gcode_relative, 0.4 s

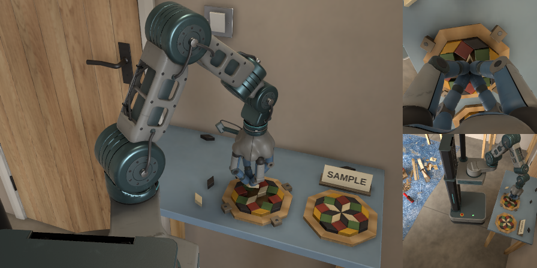R 432 -221 867, 1 0 -100, 35 -94 0, 6, tips 0 -13 157, 13 0 157, 0 12 157, -13 0 157. Base. Camera -432 -164 1626, 81 7 -58, 8 -100 -1

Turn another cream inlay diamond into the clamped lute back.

G91 G1 X-26.4 Y-35.3 Z-3.1 A-0.1 B0.1 C-12.2 S0.0
